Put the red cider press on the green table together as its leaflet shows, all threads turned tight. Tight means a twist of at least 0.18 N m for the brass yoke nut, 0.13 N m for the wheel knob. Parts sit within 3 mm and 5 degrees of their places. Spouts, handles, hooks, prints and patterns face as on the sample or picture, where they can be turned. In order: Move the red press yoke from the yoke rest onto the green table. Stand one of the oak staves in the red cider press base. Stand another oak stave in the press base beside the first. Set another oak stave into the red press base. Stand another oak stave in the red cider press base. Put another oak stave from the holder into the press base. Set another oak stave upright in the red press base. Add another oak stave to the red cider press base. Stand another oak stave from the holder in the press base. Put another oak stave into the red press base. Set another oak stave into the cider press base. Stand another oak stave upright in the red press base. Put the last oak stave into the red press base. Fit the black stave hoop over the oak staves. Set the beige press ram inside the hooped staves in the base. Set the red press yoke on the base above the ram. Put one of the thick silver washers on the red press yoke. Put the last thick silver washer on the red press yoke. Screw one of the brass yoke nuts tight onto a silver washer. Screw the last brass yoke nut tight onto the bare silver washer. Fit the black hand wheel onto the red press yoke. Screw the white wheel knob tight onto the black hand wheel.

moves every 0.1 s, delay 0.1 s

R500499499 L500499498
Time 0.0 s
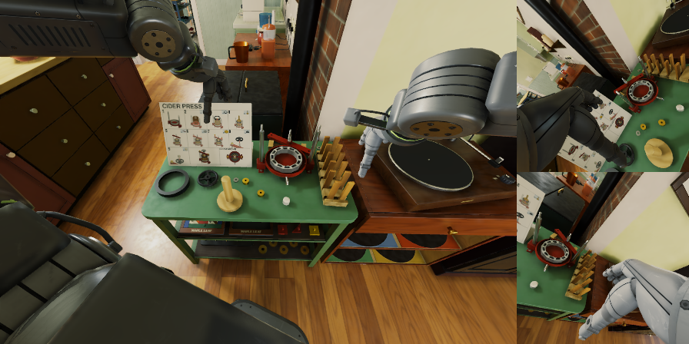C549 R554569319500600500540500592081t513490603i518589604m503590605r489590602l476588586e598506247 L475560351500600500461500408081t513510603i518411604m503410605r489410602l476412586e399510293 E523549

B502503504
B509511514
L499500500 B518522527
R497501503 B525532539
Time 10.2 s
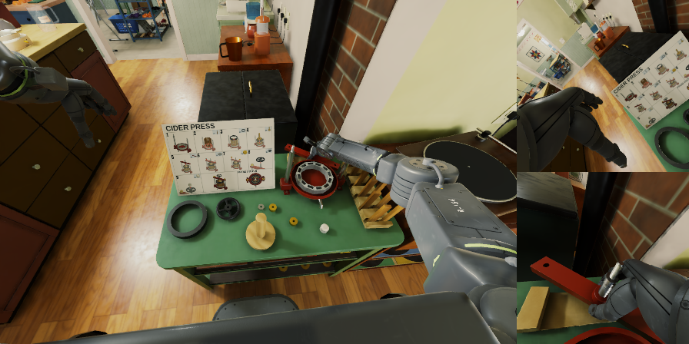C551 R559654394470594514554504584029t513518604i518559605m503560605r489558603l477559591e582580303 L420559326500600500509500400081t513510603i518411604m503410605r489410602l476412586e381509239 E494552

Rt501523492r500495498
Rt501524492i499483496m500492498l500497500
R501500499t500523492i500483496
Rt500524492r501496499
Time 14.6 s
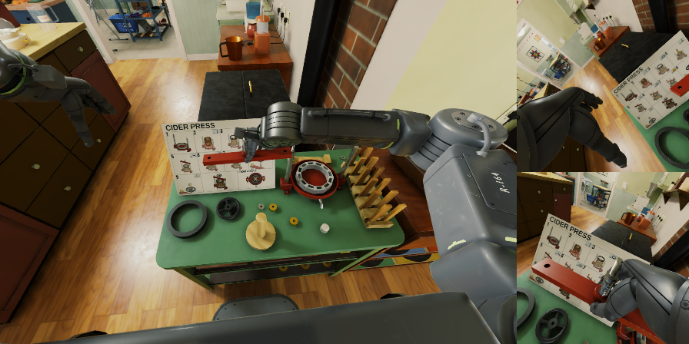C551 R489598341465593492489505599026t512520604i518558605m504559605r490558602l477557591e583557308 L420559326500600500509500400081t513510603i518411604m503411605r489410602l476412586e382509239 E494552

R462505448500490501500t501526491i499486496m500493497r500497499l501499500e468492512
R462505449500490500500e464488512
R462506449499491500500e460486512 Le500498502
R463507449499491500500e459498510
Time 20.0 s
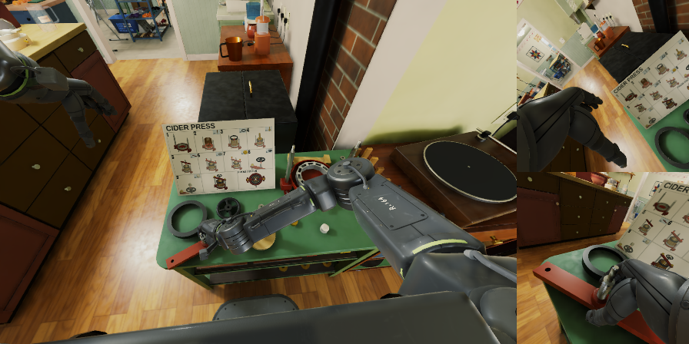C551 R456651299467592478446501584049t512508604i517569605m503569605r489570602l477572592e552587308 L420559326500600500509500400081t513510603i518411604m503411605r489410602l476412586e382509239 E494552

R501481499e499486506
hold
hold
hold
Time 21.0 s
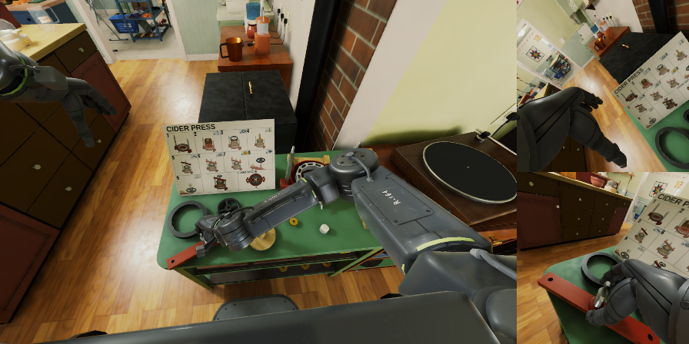C551 R456645299467592477446502584049t512508604i517569605m503569605r489570602l477572592e552582310 L420559327500600500509500400081t513510603i518411604m503410605r489410602l476412586e382509239 E494552

R501466499e500469501 L502465498e501471500
R501467499e500470501 L501467499e501471500
R501470500e500471501 L501470499e501472501
R501472499e500473500 L501472499e501473501
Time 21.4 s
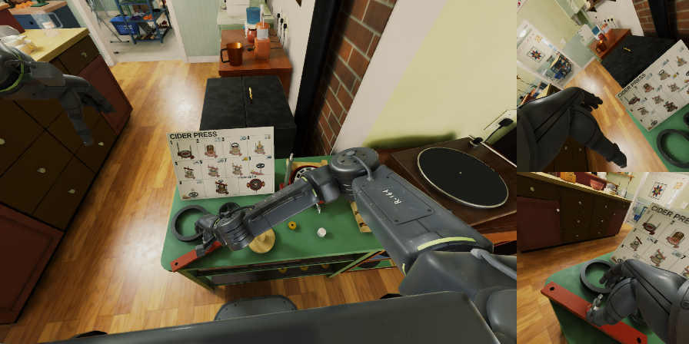C551 R456644299467592478446502584049t512508604i517569605m503569605r489570602l477572592e552581311 L420558326500600500509500400081t513510603i518411604m503411605r489410602l476412586e382509239 E494552

R501472499e500473500 L501472499e500473501
R501473499e500473500 L501472499e500473501
R501474499e499473500 L501473499e500473501
R501474499e499474500 L501473499e500473501
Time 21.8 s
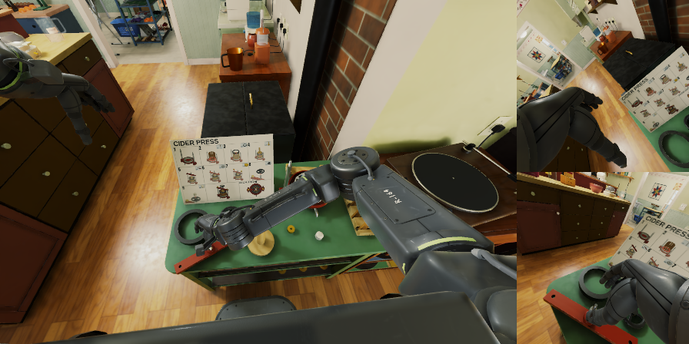C551 R456643299467592478446502584049t512508604i517569605m503569605r489570602l477572592e552581311 L420558326500600500509500400081t513510603i518411604m503410605r489410602l476412586e382508239 E494552

R501473499e500474500 L501474499e500473501
R501473499e500474500 L502473499e500473501
R501474499e500474500 L502474498e500474501
R501478499e499476499 L502478498e499475502
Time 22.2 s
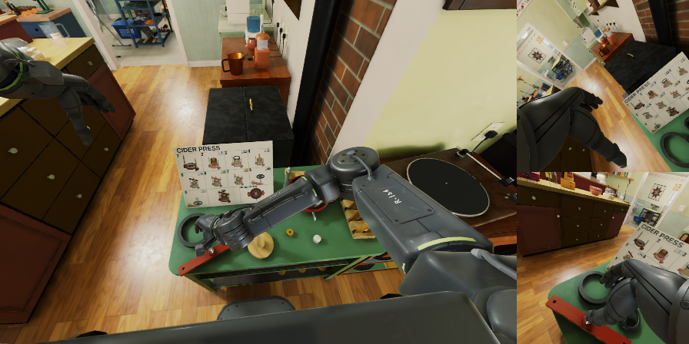C551 R456644299467592477446502584049t512508604i517569605m503569605r489570602l477572592e552580311 L420558327500600500509500400081t513510603i518411604m503410605r489410602l476412586e382507239 E494552

R501485499e499483499 L501485499e499481502
hold
hold
hold
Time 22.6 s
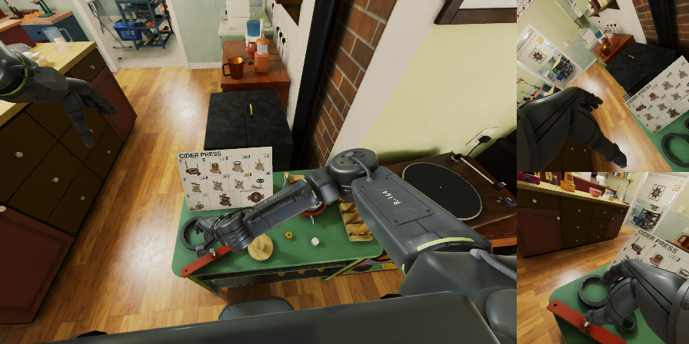C551 R456645299467592478446502584049t512508604i517569605m503569605r489570602l477572592e552582310 L420559327500600500509500400081t513510603i518411604m503410605r489410602l476412586e382509239 E494552

hold
hold
hold
L502499498 B500496500
B500488500
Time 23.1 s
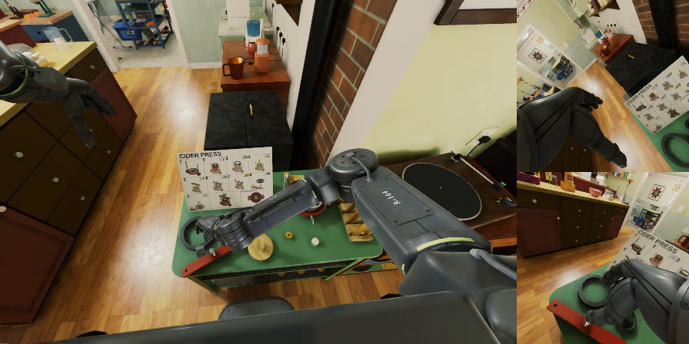C551 R456645299467592477446502584049t512508604i517569605m503569605r489570602l477572592e552582310 L420559327500600500509500400081t513510603i518411604m503410605r489410602l476412586e382509239 E494552

B500478500
R505499500 B500470500
B500462500
B500455499
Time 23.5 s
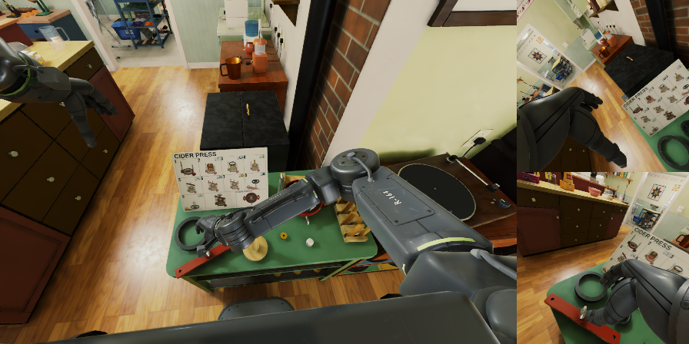C551 R457645299468592478446502584049t512508604i517569605m503569605r489570602l477572592e554582310 L421560327500600500509500400081t513510603i518411604m503410605r489410602l476412586e384508239 E494552

B500448499
B500443500
B500438500
B499434500
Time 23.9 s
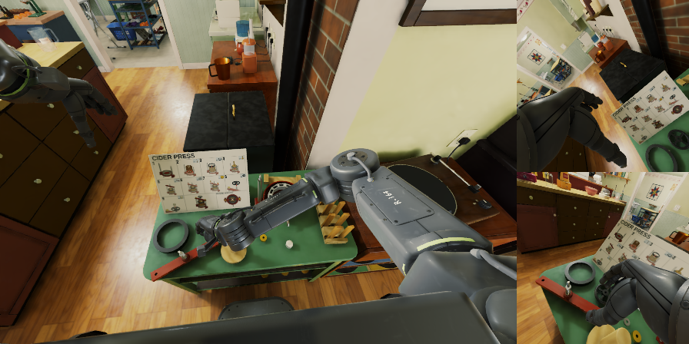C551 R457645299467592477446502584049t512508604i517569605m503569605r489570602l477572592e553582310 L420559326500600500509500400081t513510603i518411604m503410605r489410602l476412586e383509239 E494552

B499431499
B500430499
B500430500
B500431500
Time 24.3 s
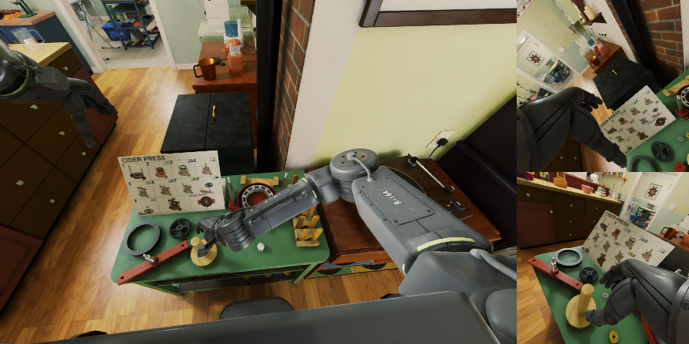C551 R456645299467592478446502584049t512508604i517569605m503569605r489570602l477572592e552582310 L420559326500600500509500400081t513510603i518411604m503411605r489410602l476412586e382509239 E494552

B500433499
B500436499
B500440500
B500445500
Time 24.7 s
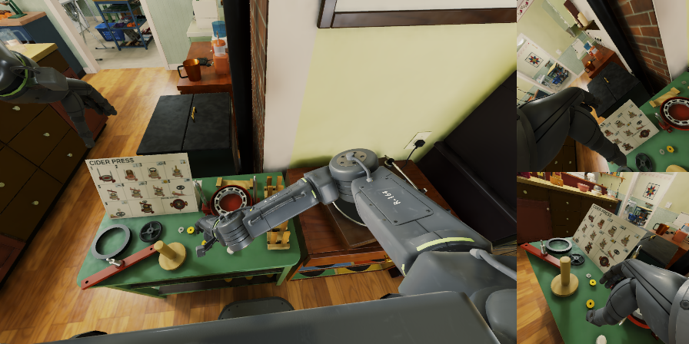C551 R456645299467592477446502584049t512508604i517569605m503569605r489570602l477572592e552582310 L420559326500600500509500400081t513510603i518411604m503410605r489410602l476412586e381509239 E494552

B500451500
B500458500
B500465500
B500473500
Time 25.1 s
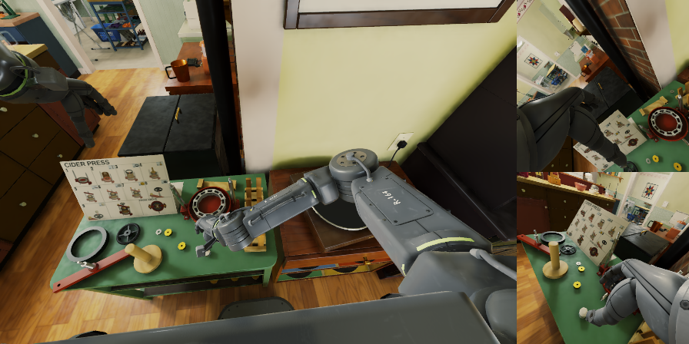C551 R455645299467592477446501584049t512508604i517569605m503569605r489570602l477572592e551582310 L420559326500600500509500400081t513510603i518411604m503411605r489410602l476412586e380509239 E494552

B500482500
B500491500
hold
hold
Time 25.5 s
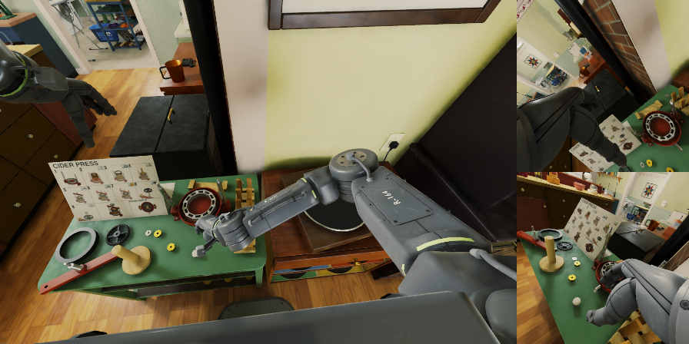C551 R455645299467592477446501584049t512508604i517569605m503569605r489570602l477572592e551582310 L420559326500600500509500400081t513510603i518411604m503410605r489410602l476412586e380509239 E494552

hold
hold
hold
hold
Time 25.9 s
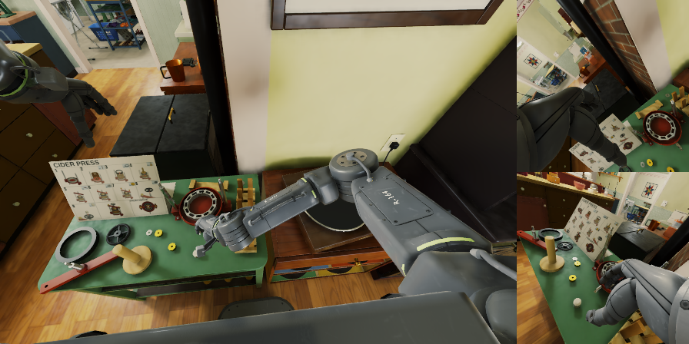C551 R456645299468592477446502584049t512508604i517569605m503569605r489570602l477572592e553582310 L420559326500600500509500400081t513510603i518411604m503411605r489410602l476412586e382509239 E494552

hold
hold
hold
hold
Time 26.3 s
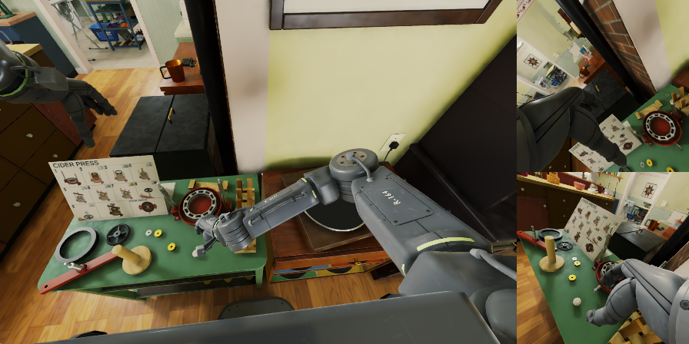C551 R456645299467592477446502584049t512508604i517569605m503569605r489570602l477572592e552582310 L420559326500600500509500400081t513510603i518411604m503411605r489410602l476412586e381509239 E494552

Li501500500r500509501l500502501
Lm501500500r500536496l502520506
Li502500500m502500500r502554473l505545497
Lr502544457l506552473
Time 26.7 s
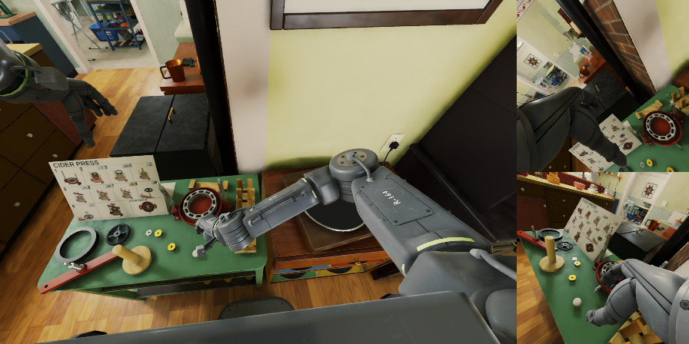C551 R456645299467592477446502584049t512508604i517569605m503569605r489570602l477572592e552582310 L420559326500600500509500400081t513510603i518411604m504411605r489423603l477417588e382509239 E494552

Lr502521461l504533460
Ll502511468
Ll500500488
Lr500500498l501500498
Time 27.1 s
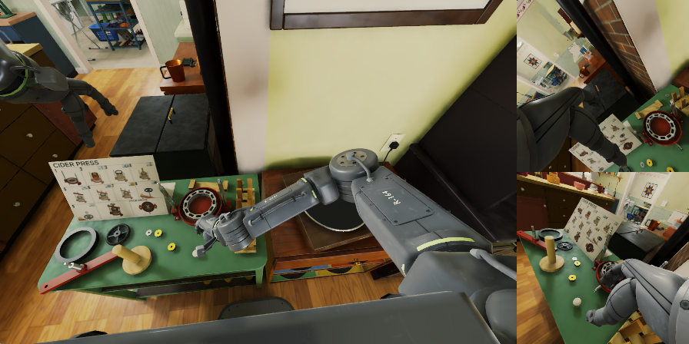C551 R456645299467592477446502584049t512508604i517569605m503569605r489570602l477572592e552582310 L420559326500600500509500400081t513511603i520411604m505411605r491467559l482468554e382509239 E494552

Re506513494 Lr500500498l500500498
R501499499e514533483
Re519550471
Re519558461 Lr500499499
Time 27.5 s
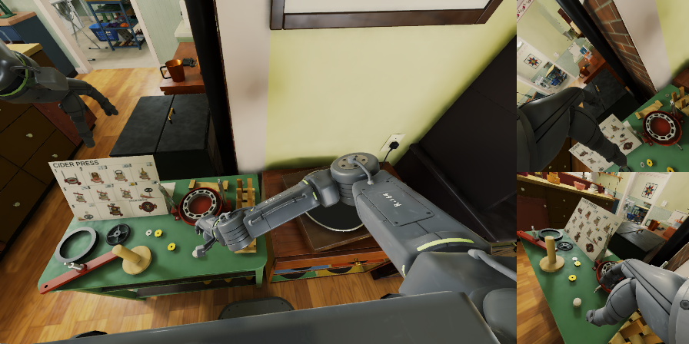C551 R456645299467592477446502584049t512508604i517569605m503569605r489570602l477572592e554585308 L420559326500600500509500400081t513511603i520411604m505411605r491467557l482468551e382509239 E494552

R502500499e515559454
Re509558448
Re503555443
Re496551438
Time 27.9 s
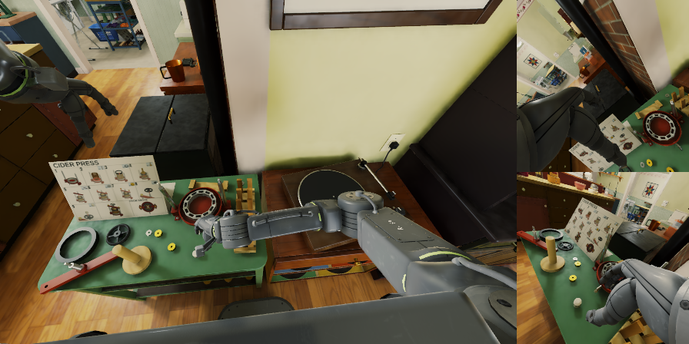C551 R456645299468592477446502584049t512508604i517569605m503569605r489570602l477572592e559604295 L420559326500600500509500400081t513511603i520411604m505411605r492466556l482468550e381509239 E494552

Re489546435
R502500500e482540432
Re475534429
Re467527427
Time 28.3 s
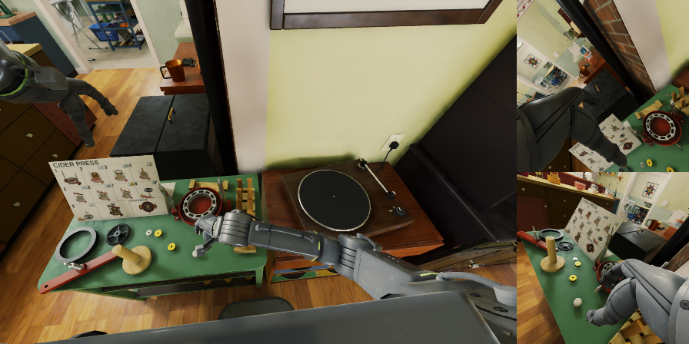C551 R456645299468592477446502584049t512508604i517569605m503569605r489570602l477572592e556620274 L420559326500600500509500400081t513511603i520411604m505411605r492466556l482468550e382509239 E494552

Re460519427
R502500499501500500500e458511431
R512496501503498500500e482505460
R526491503505495499500e515501495
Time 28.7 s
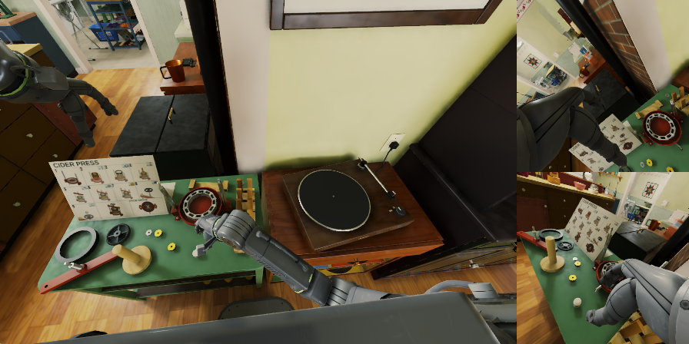C551 R456645299467592477446502584049t512508604i517569605m503569605r489570602l477572592e544628251 L420559327500600500509500400081t513511603i520411604m505411605r492466556l482468550e382509239 E494552

R542484506508491499500e551497526
R555480508510489499500e571491537
R562477508511487500500e576485532
R565476507511486500500
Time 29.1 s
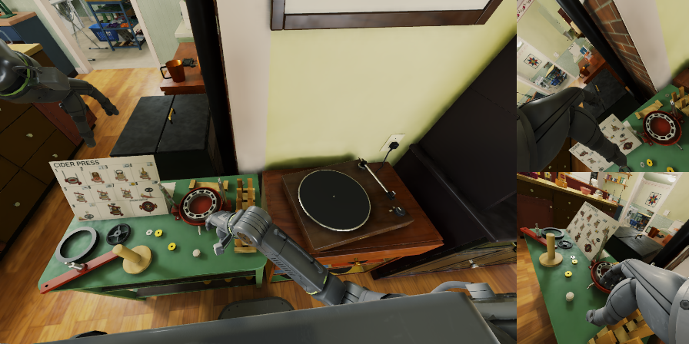C551 R468641301470594482439496580049t512508604i517569605m503569605r489570602l477572592e555627253 L420559327500600500509500400081t513511603i520411604m505411605r492466556l482468550e382509240 E494552

R565475507511486500500
R565475507511486500500
R566475508511486501500
R567476508512486501500
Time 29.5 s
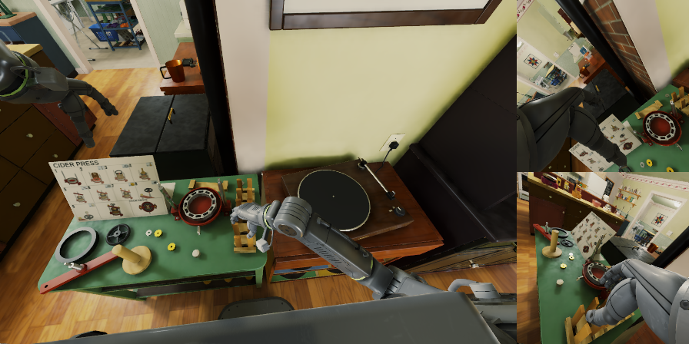C551 R489634304473596490428487568049t512508604i517569605m503569605r489570602l477572592e580620258 L420559327500600500509500400081t513511603i520411604m505411605r492466556l482468550e381509239 E494552

R567476508511486502500
R567476508511487503500
R567476508511487503500e566428486
R567476508511488504500e557423482
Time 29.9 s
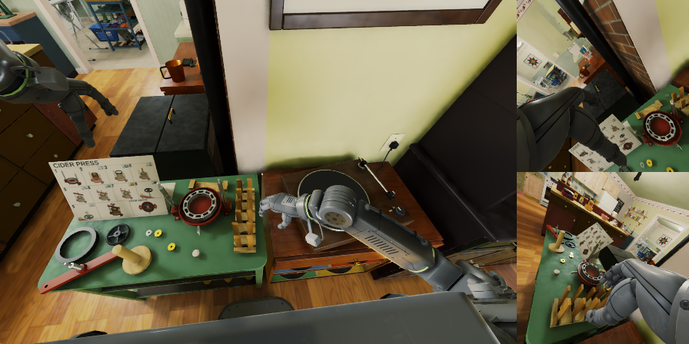C551 R508627306473596497420479555049t512508604i517569605m503569605r489570602l477572592e604604257 L420559327500600500509500400081t513511603i520411604m505411605r492466556l482468550e381509239 E494552

R567476508511488504500e549414482
R566476510510489505500e539411484
R560477511509490505500e526430482
R552480511509492504500e511470476
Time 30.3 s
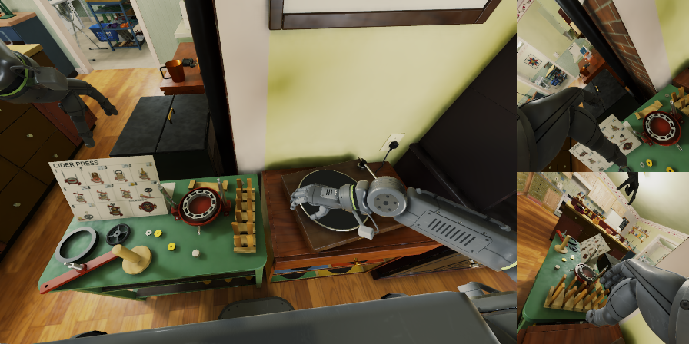C551 R530620309469595504413470540049t512508604i517569605m503570605r489570602l477572592e621576250 L420559327500600500509500400081t513511603i520411604m505411605r492466556l482468550e381509239 E494552

R541484508507493504500e502502473
R532488504505495503500
R521492501503497502500
R511496500
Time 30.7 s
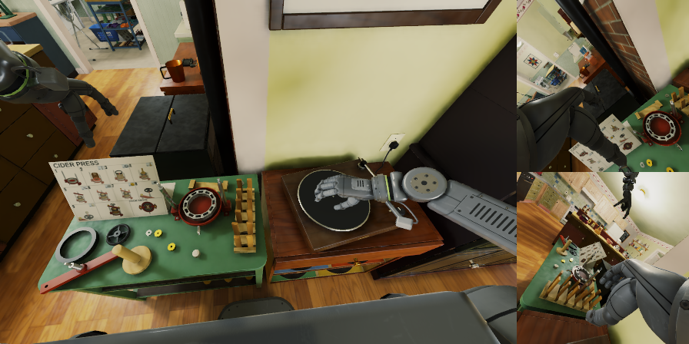C551 R547613312463592510412462527049t512508604i517569605m503570605r489570602l477572592e624571242 L420559327500600500509500400081t513511603i520411604m505411605r492466556l482468550e381509239 E494552

hold
hold
hold
hold
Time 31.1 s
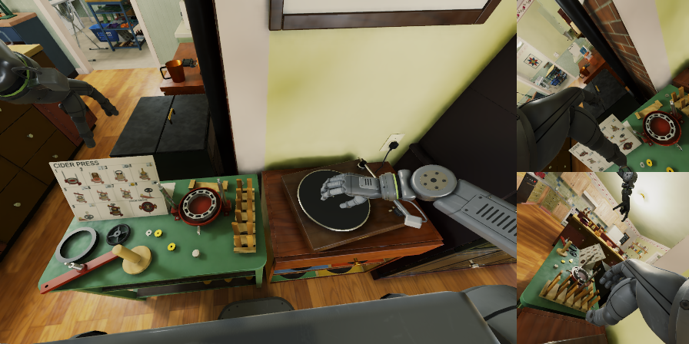C551 R550612313462592511412461526049t512508604i517569605m503570605r489570602l477572592e623573240 L420560327500600500509500400081t513511603i520411604m505411605r492466556l482468550e381509239 E494552

hold
L495499499501498499500
L484499500502496497500
L470499501503492495500
L456502501505488492500e484526482
